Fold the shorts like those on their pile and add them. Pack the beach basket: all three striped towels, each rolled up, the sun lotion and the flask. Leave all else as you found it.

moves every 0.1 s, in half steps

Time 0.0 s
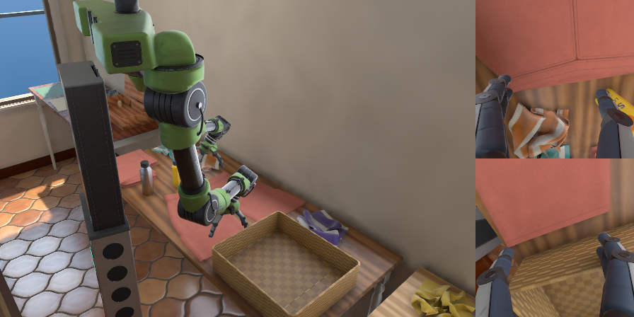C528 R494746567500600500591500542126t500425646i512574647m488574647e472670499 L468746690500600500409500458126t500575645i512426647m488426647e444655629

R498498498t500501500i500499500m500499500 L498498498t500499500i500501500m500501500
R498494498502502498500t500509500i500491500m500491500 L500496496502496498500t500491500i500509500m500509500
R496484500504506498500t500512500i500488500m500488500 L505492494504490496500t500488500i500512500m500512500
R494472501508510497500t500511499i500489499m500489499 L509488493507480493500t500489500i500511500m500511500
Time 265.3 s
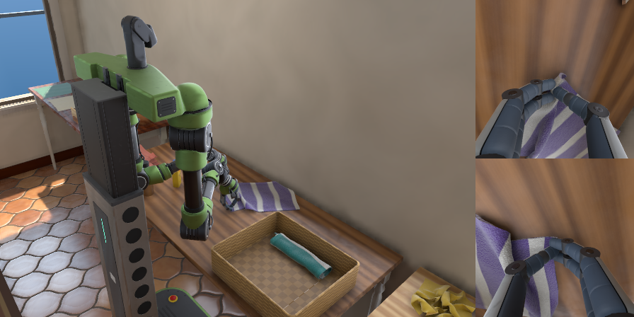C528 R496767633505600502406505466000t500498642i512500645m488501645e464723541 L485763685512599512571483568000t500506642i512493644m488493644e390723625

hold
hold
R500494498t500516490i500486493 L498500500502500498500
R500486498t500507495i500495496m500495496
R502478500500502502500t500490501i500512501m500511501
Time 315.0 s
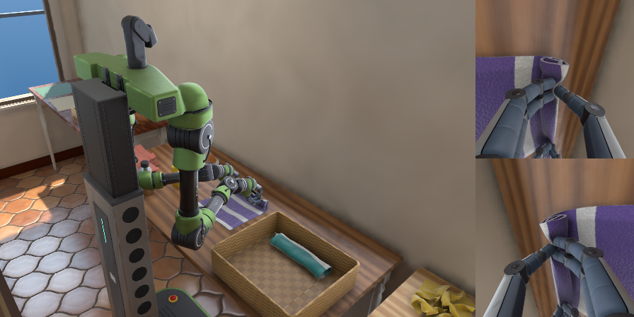C528 R528759639547579539439561449000t500493646i512507647m488503646e459722530 L502759668546580539560440552000t500507646i512492647m488493647e382722624

R467504472523498472500 L469504473525502472500
R469506475518498478500 L469506473520502478500
R469512475514500483500 L469512473514500483500
R470516475511500487500 L469516475512500485500
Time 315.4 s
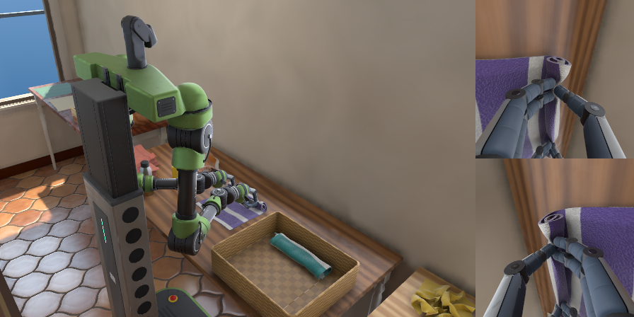C528 R523760635556568547448573456000t500493646i512507647m488503646e457720521 L497760664555569547553427544000t500507646i512493647m488493647e373721625

R474518477509500489500 L472518477509500489500
R478516482507500493500 L478516482507500491500
R485510488
hold
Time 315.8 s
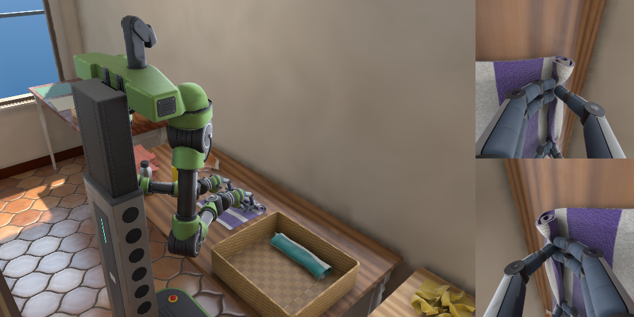C528 R520763632559564549451577458000t500493646i512507647m488503646e457719517 L494763661559564549549424542000t500507646i512493647m488493647e369720626

hold
hold
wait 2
R498500496491500509500t500526485i500478489 L496498500491500511500i500520490m500520490
R496498496482502520500t500518489i500485492m500490494 L494498497482500522500t500481489i500514493m500514493
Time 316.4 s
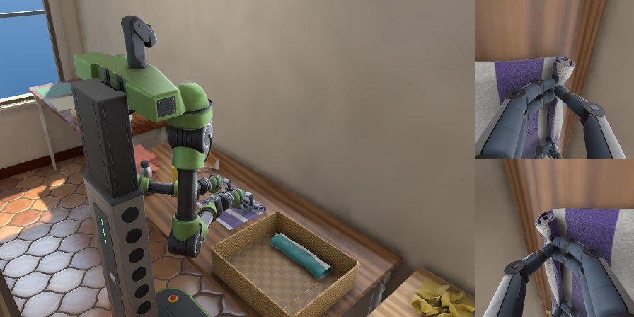C528 R520763632558565549450576458000t500493646i512507647m488503646e457719516 L494763661558565549550424542000t500507646i512493647m488493647e369720626

R496496496475500530500t500503496i500498497m500502499 L492496495475500531500t500496496i500502497m500501497
R494496495472500533500t500493499i500507499m500511501 L493496493472500533500t500507499i500494499m500493499
R492496495472500535500t500491500i500508500m500512501 L493496493472500535500t500509500i500492500m500492500
R492496495472500533500t500490501i500508500m500511501 L493498493472500533500t500509501i500492501m500492501
